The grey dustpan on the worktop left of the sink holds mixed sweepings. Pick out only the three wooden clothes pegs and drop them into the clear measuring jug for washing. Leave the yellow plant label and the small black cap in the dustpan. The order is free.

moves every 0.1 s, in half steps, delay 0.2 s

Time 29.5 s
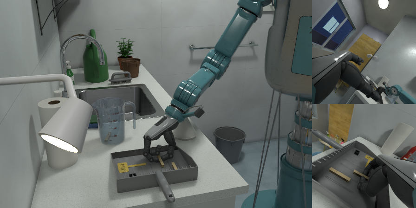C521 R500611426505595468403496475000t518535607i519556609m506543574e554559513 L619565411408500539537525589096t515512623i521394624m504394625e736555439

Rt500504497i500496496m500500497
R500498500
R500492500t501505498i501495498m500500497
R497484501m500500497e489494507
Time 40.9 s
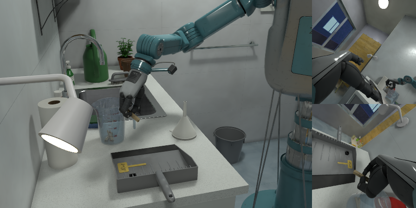C521 R477580444483598507453499412000t518535606i519554607m507544563e529536525 L619565411408500539537525589096t515512623i521394624m504394625e736555438

R445454561511494513500
R450474556
R458500547
R470526531
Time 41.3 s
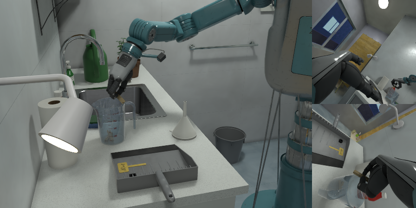C521 R465570457470594515459502409000t518535606i519554607m507544563e525527532 L619565411408500539537525589096t515512623i521394624m504394625e736555438

R483540518
R493536508
R499522502
R501508498501500503500
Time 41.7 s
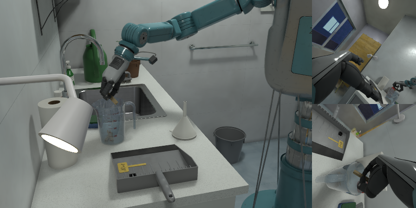C521 R459575463470594516459502409000t518535606i519554607m507544563e525526535 L619565411408500539537525589096t515512623i521394624m504394625e736555438

hold
R500500500500500500500
hold
hold
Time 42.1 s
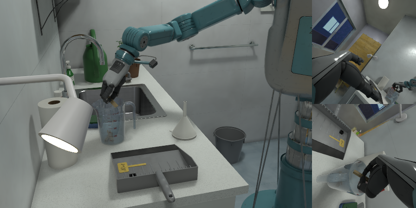C521 R459577463469594516459502409000t518535606i519554607m507544563e526527534 L619565411408500539537525589096t515512623i521394624m504394625e736555438

Rt500504498i500496498
R500498500t500501500i500499500
Rt500499500i500501500
Rt500498500
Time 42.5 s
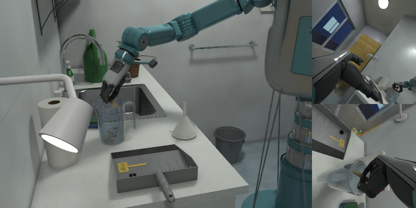C521 R459577463469594516459502409000t518535606i519554607m507544563e526527534 L619565411408500539537525589096t515512623i521394624m504394625e736555439

Rt500498500i500502499
Rt500497501i500503500
Rt500494500i499507500m500500502
Rt500494501i499509500m500499506
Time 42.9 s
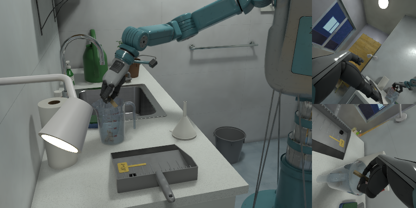C521 R459577463469594516459502409002t518533606i519556607m507544563e526527534 L619565411408500539537525589096t515512623i521394624m504394625e736555439

Rt500497500i499507500m500500506
Rm500500506
Rm500500505
Rm499500504
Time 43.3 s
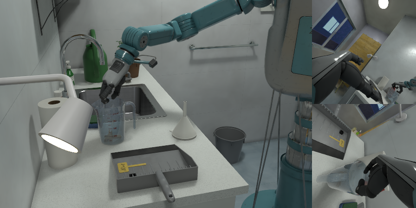C521 R459577463469594516459502409012t518528606i518565607m507544569e526527534 L619565411408500539537525589096t515512623i521394624m504394625e736555439

R500496500m499500503
R500488500
R503472502t499496500i499504500m500500501
R511452504t499490502i499510500e492470521
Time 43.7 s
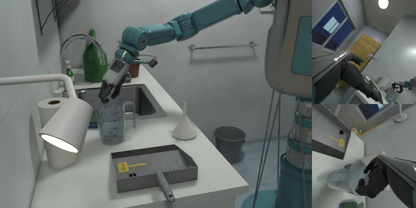C521 R459576463469594516459502409011t518528606i518566608m506544573e526527534 L619565411408500539537525589096t515512623i521394624m504394625e736555439

R523438509t498488503i498514503
R536432517t497485511i498517512
R545436522t499485515i499515516
R543452521
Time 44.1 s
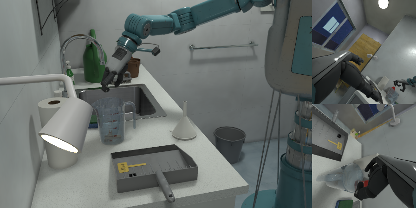C521 R463566464469594516459502409027t516518609i516577610m506544574e524521539 L619565411408500539537525589096t515512623i521394624m504394625e736555438

R536470514i500503505
R521484508t500499502
R510492503t500499501
hold
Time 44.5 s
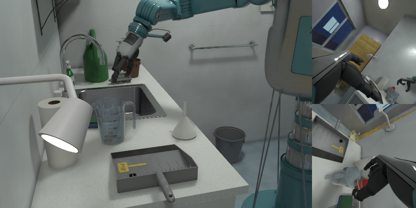C521 R471556468469594516459502409047t516505623i515589624m506544574e524509548 L619565411408500539537525589096t515512623i521394624m504394625e736555438

R502500501
hold
hold
hold
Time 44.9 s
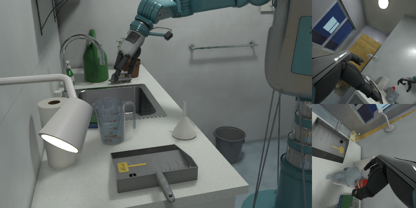C521 R472556468469594516459502409047t515504624i515589624m506544574e524507549 L619565411408500539537525589096t515512623i521394624m504394625e736555438

hold
hold
hold
hold
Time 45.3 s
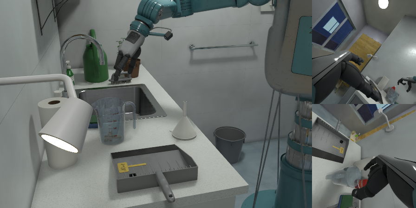C521 R472556468469594516459502409047t515504624i515589624m506544574e524507549 L619565411408500539537525589096t515512623i521394624m504394625e736555439

hold
hold
hold
hold
